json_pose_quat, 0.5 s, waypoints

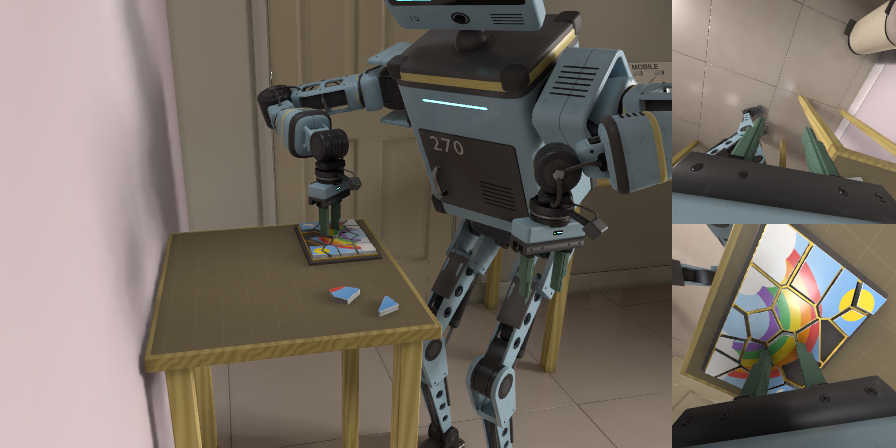R 327 -226 35, 0 -1 -100, 97 26 -1, 36. L 340 338 94, 0 0 -100, 91 -41 0, 52. Base. Camera 1185 766 542, -62 -70 -35, -75 66 -1
{"right": {"position": [0.327, -0.226, 0.035], "rotation": [0.000, 0.609, 0.793, -0.003], "gripper": 0.036}, "left": {"position": [0.340, 0.338, 0.094], "rotation": [0.000, 0.840, 0.542, 0.001], "gripper": 0.052}, "base": [0.000, 0.000, 0.000]}

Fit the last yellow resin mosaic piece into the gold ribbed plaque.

{"right": {"position": [0.327, -0.226, 0.032], "gripper": 0.031}}
